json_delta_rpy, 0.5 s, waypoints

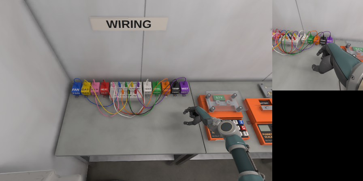R 438 -451 143, 10 60 -80, 99 -13 3, 25, tips 15 19 124, 15 75 125, 6 43 74, -10 40 66, -21 39 59. Base. Camera 114 -176 910, 54 -2 -84, -2 -100 1

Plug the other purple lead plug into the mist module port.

{"arm": {"position": {"x": -10.9, "y": 10.4, "z": -1.1}, "rotation": {"roll": 0.3, "pitch": 0.5, "yaw": 2.0}, "thumb": {"thumb_x": -0.2, "thumb_y": 0.1, "thumb_z": 0.0}, "index": {"index_x": -0.1, "index_y": -0.2, "index_z": 0.0}, "middle": {"middle_x": 0.0, "middle_y": 0.4, "middle_z": -0.6}, "ring": {"ring_x": -0.1, "ring_y": -0.1, "ring_z": -0.5}, "little": {"little_x": 0.5, "little_y": 0.0, "little_z": -0.3}}}
